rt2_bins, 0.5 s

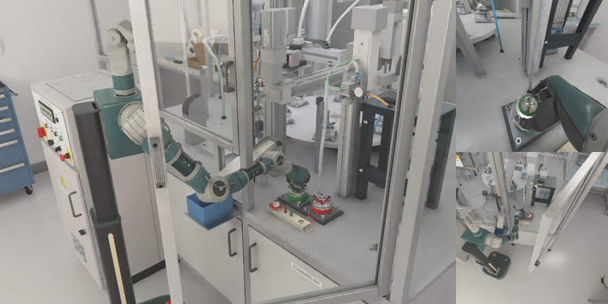R 725 -100 104, 26 43 -86, 86 -51 0, 40, tips 16 9 125, 15 81 125, 6 46 62, -10 43 56, -22 42 51. Base. Camera -186 -1480 1034, 35 83 -43, 91 -41 -5

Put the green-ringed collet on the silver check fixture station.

0 131 127 123 126 128 128 190 128 128 128 128 128 128 128 128 128 128 128 128 128 128 128 128 128 128
